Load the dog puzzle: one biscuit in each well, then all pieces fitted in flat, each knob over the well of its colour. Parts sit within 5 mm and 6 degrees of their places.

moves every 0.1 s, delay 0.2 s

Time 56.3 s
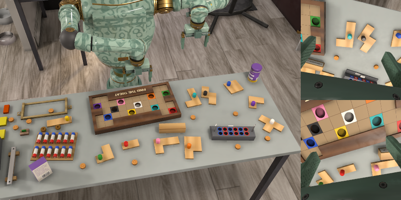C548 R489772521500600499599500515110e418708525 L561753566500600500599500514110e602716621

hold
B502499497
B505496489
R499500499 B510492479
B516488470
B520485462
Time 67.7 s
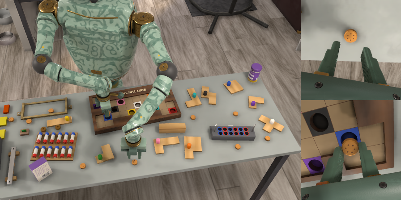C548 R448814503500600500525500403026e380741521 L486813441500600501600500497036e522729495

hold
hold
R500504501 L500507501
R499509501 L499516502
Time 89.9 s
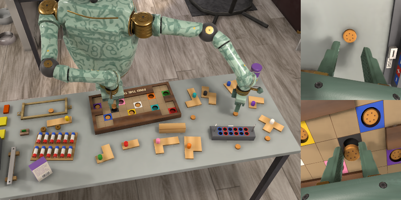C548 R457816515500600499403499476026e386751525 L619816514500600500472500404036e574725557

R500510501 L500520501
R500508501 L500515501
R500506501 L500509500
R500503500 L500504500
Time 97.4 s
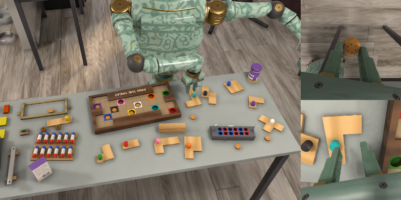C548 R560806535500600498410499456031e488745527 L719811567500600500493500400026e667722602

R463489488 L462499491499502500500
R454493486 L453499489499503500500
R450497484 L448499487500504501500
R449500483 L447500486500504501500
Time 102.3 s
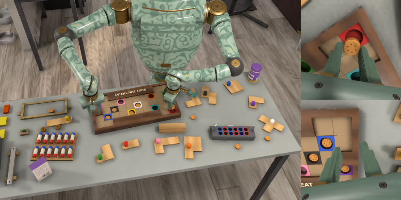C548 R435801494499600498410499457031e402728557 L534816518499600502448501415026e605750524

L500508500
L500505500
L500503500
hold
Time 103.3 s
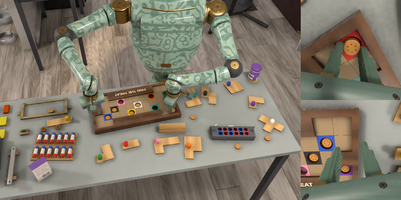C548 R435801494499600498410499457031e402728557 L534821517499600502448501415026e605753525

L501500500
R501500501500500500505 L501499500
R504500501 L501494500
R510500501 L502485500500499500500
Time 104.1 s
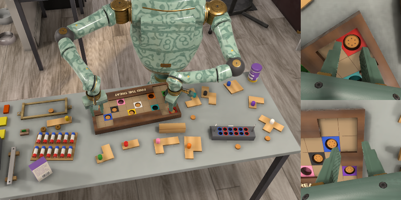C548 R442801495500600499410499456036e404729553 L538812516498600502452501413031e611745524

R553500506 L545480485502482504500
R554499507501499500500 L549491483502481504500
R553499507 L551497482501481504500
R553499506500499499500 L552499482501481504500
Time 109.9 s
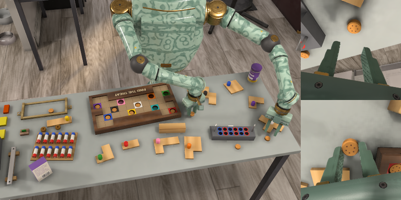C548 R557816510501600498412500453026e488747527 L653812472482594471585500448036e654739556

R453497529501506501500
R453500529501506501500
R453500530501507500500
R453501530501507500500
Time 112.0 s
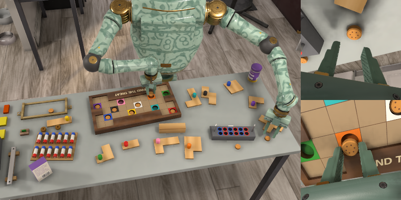C548 R506818542501600499403500476026e435751534 L653820472481594471585501448036e652744554

R500506501 L500509501
R500503501 L500503500
hold
L500500500
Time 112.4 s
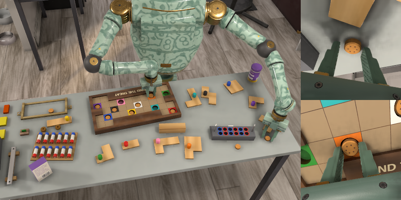C548 R506822542501600499403500476026e436753534 L653826473481594471585501448036e650746553

hold
hold
R500500500500500500510 L499499501500500500497
R500500500500500500505 L499499501500500500496
hold
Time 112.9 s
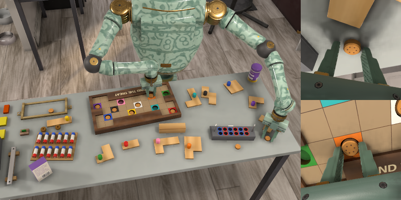C548 R506822542501600499403500476032e436753534 L653826472481594471585501448034e650746553

L500500500500500500497
hold
L500499500500500500497
hold
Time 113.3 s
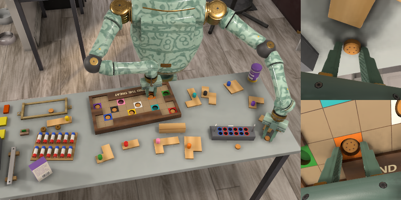C548 R506822542501600499403500476031e436753534 L653826472481594471585501448029e650746553

L500499500500500500497
R499499500 L500498501
R499493500499500501500 L499493501
R497487500 L498486503500502500496
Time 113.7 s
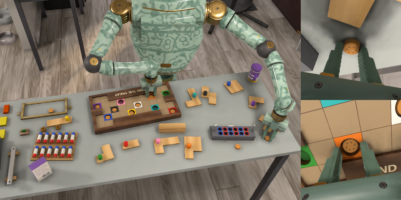C548 R506822542501600499403500476031e436753534 L653826472481594471585501448026e650746553

R488482499 L492474510500507500509
R476480497500500500505 L483467518500514500500
R462487495 L472474529500522500500
R452495493 L463486537500529501500e514486521
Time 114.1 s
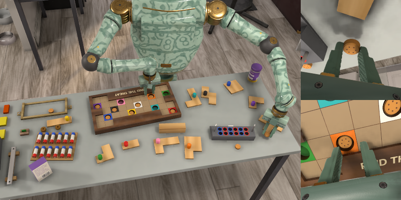C548 R501814541500600498403499476036e430747535 L649816477479594473579501439026e656740559

R447499492 L458495540501532501500
R446500492 L457498540501533501500
R446500491501500501500 L457500540500534501500
R446499491 L457500539500534501500
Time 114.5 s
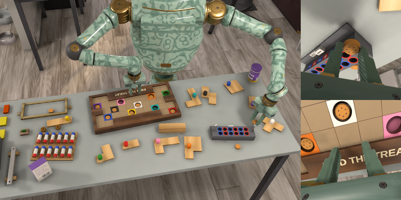C548 R479813538500600498403500476036e409740550 L632812493469594485544500410026e661736568

R446499491 L456500537501534500500
R446500492 L455500536501534500500
R447500492 L455500534501534501500
R446499491 L455500533501534501500
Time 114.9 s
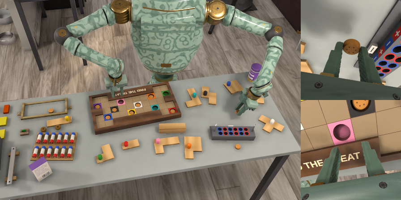C548 R454813534500600499403499476036e396733569 L614812510466594502495500400026e661736570

R446499491 L454500532500534500500
R447500491 L454500530500533500500e489510479
R446499491 L454500529501533501500e485511474
R446499491 L454500527501533500500
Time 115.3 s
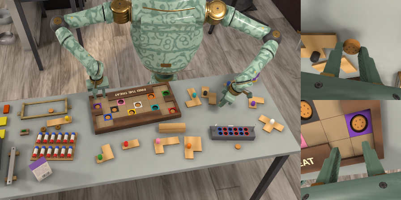C548 R431813530500600499403499476036e391728583 L594812524471594519447500415026e658740563

R447499491 L453499525500532500500
R447500491 L453499524500532500500
R447500492 L453499522500533501500
R446499491 L452499521500533501500
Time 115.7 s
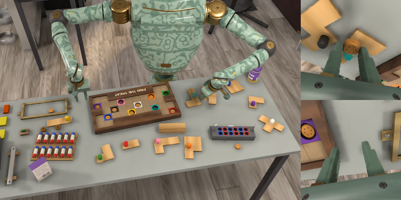C548 R407813527499600499403499476036e390726590 L574812535483594531412500452026e646747549

R446499491 L451499519500533500500
R448499491 L451499517500532500500
R451499491 L450499516500532500500
R457500493 L451500515500532500500
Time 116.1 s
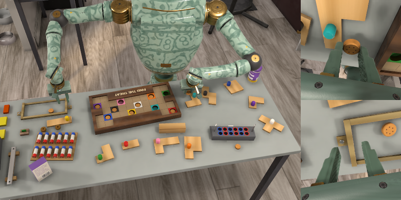C548 R383812523499600499403499476036e390726588 L553811543500594535400500501026e623753532

R472500496499499501500 L454499512500529501500
R486499498 L459499510500525501500
R495499499 L472499506500517501500
L486499503500509501500
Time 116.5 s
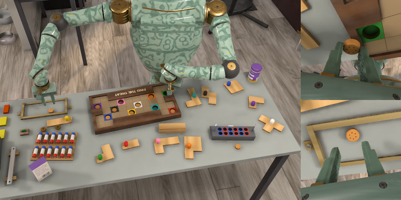C548 R369812521499600498403498475036e391728584 L532811549515593532410500544026e595754524

L495499501500504501500
R501499500 L499500501500501500500
hold
hold
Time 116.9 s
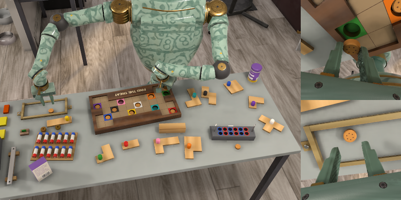C548 R369812521498600498403498475036e391728584 L529811550518594531415499552026e590754524

hold
hold
L501500500
L502500500
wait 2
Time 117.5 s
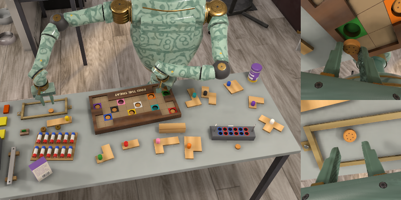C548 R369812521498600498403498475036e391728584 L529812549518593531415499552026e590754524

hold
R500508501501500499500 L500503499
R500516501 L500507498
R500522501 L500510498
R501523500500501500500 L500511499
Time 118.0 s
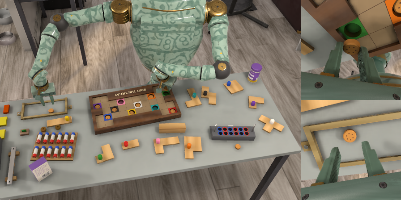C548 R369815521499600499403499475036e392729582 L529813549518593531415499552026e590755524

R500520501 L500510500
R500515501 L500508500
R500509500 L500505500
R500504500 L500503500
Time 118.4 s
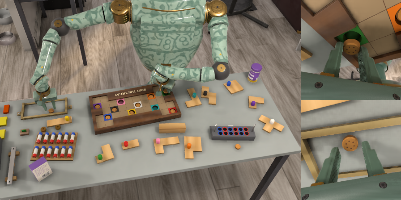C548 R369824521499600500403499476036e393733579 L529817549518593531414499552026e590758526

hold
hold
hold
R501500501500500500497 L500499500500500500510
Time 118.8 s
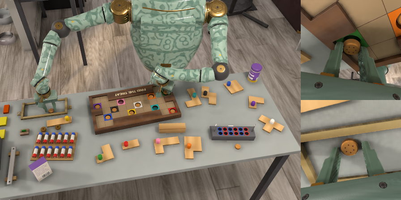C548 R369826521499600499403499476036e393733578 L529818549518593531414499552026e590758526

R501500500500500500496 L500499500500500500505
hold
R500499500500500500497
L501500501
R500499501500500500497
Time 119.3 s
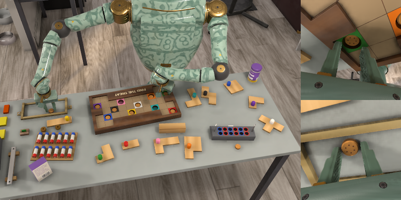C548 R369826521499600499403499476029e393733578 L529818548518593531415499552031e590758526

hold
hold
R500497500 L500496500
R501491500 L500491499
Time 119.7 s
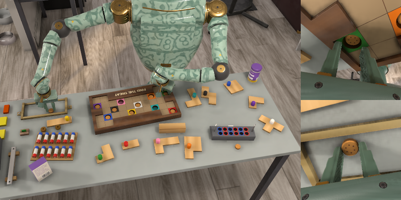C548 R369826521499600499403499476027e393733578 L529818549518593531415499552031e590758526

R506481501 L504480496499499500500
R515471502 L511466490498497501500
R527472504 L519462481497495502505
R540483505 L527468473496493503500
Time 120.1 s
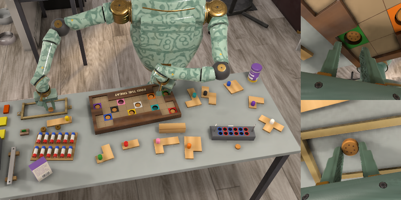C548 R371820521499600499403499476027e391730583 L530812547517594530414500551031e593752523

R548493506 L533478467495491503500
R551497506 L536490463494490502500e544493509
R552499507 L538498461494490502500
R552500508 L539501461494490502500
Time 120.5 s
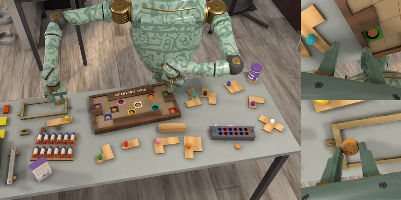C548 R389814523499600499403499476027e390727589 L542800534509596524409499540036e611744523

R552500507 L538501461493490502500
R552500507 L538500461493490501500
R552500507 L538500462493490501500
R551500507 L538500462493490501500
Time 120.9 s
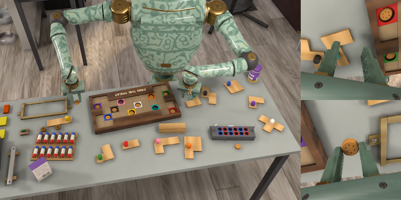C548 R412814526499600499403499476027e391728587 L559800517503599516403499526036e627743530

R552499507e505506479 L539500461492490501500
R551499506e507507475 L539500461492490500500
R551499506e509509472 L538500462493490500500
R551500507 L538500462493490500500
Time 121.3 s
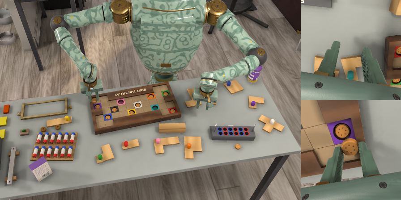C548 R435814528500600499403499476027e393731578 L576800499500600506401499510036e636742537

R549500506 L539500461492490500500
R544500506 L539500461492490499500
R533499505 L538503462492490499500
R519500503 L537509463492491499500
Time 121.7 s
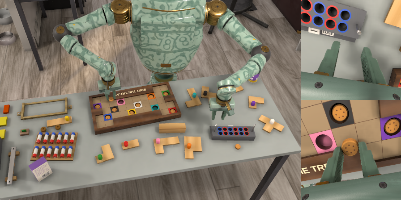C548 R457814531500600499403499476027e399736564 L593800482500600495400499495036e639743539

R509500501 L534518465493491499500
L530526468494492499500
L523525476495494498500
L514518486496496498500
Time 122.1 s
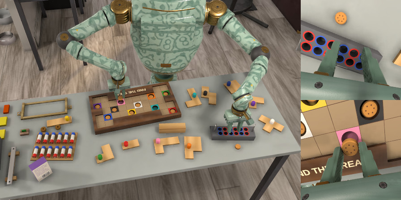C548 R465814532500600499403500476027e401738560 L609806466502599486402499481036e637746538

L506510494
hold
hold
hold
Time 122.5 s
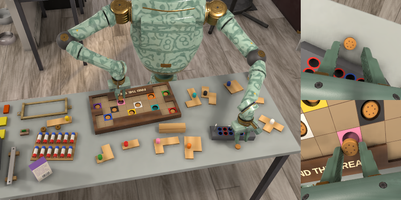C548 R465814531500600499403500476027e401738560 L615813460504598482403500476036e634748538

hold
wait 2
L499499500
hold
L499499500
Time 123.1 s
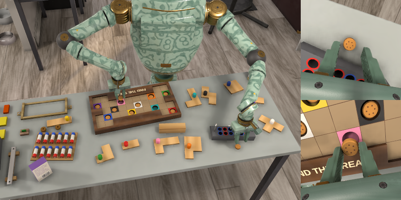C548 R464814531500600499403500476027e401738560 L614813460504598482403500476036e634748538

hold
hold
R500504501 L500507500
R500509501 L500515500
R500512501 L500521500
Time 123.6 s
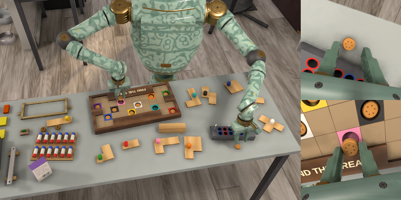C548 R464814531500600499403500476027e401738560 L614813460504598482403500476036e634749537

R500512502 L500522500
R500511501 L501519501499500500500
R500508500 L500515501
R500505501 L500509501
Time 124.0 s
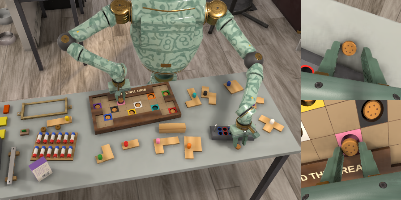C548 R464819532500600499403500476027e402741560 L614822460504598482403500476036e631753537

R500503500 L500503500
hold
hold
R500500501
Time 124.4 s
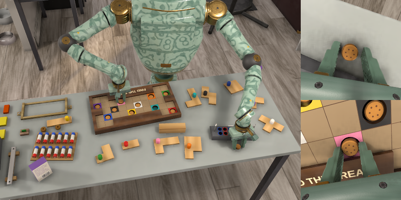C548 R464821532500600499403500476027e403742560 L614826460504598481403500476036e630754537

hold
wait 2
R500499500500500500504 L500500500500500500497
hold
L500500501500500500497
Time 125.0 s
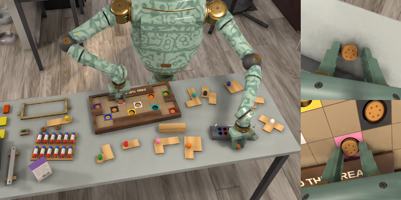C548 R464821532500600499403500476029e403742560 L614826460504598481403500476033e630754537

hold
L500499501500500500497
L500499500
L500500500500500500497
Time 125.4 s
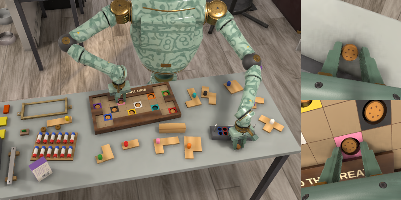C548 R464821532500600499403500476031e403742560 L614826460504598481403500476027e630754538

hold
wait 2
R500497500 L500496500
R500492500 L499491501500500501496
R503484496 L495479504500500501509
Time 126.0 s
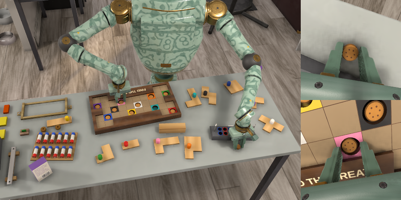C548 R464821532500600499403500476031e402742560 L614825460504598481403500476026e631754537

R508476490499500500500 L487465508
R516477481498501500507 L479458512
R523486470497501499500e519497473 L471459517
R528494463497501499500 L465464520
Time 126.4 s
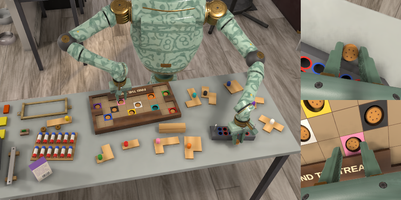C548 R468813527500600498403500477036e404739556 L609812463504598480403499476026e636749539

R531498461497502499500 L461471522
R532500461496502499500 L457481525
R532499460495502499500 L454490527
R531499459496502499500 L453497528
